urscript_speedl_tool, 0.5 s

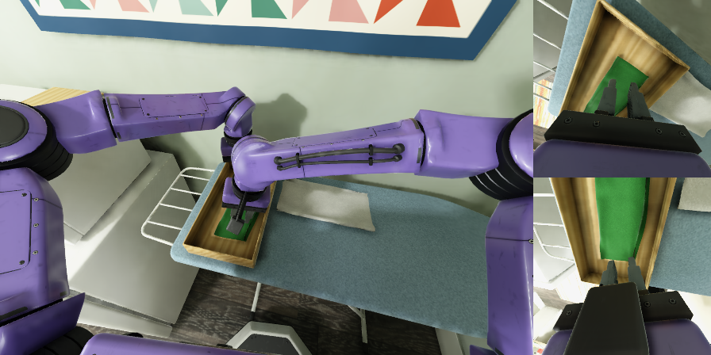R -65 435 262, -22 97 7, 98 22 -1, 23. L -70 436 408, 0 100 0, 99 0 13, 23. Base. Camera 1402, 0 74 67, 100 0 0

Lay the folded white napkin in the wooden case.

speedl(in_tool([-0.011, 0.171, -0.032, -0.07, -0.10, -0.67]), a=5) # right
rq_move(193) # right
speedl(in_tool([-0.052, 0.046, 0.005, 0.00, 0.00, -0.59]), a=5) # left
rq_move(192) # left
set_base([0.000, 0.000, 0.000])
